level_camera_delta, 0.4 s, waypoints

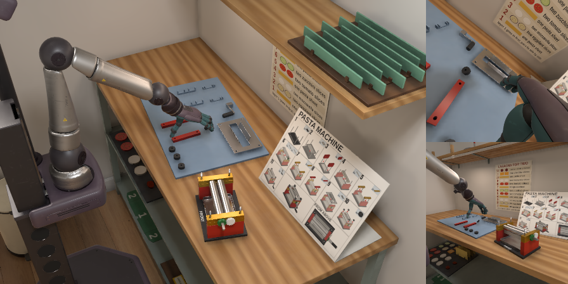R -95 1181 1439, 0 100 0, 93 0 37, 96, tips 15 -24 116, 22 118 117, 4 118 118, -12 119 115, -28 115 94. Base. Camera 1290, -1 65 76, 100 1 0

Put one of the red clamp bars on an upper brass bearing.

R475549582500495500500t500499500i500500500m500500500r500500500l500500500 B500500500
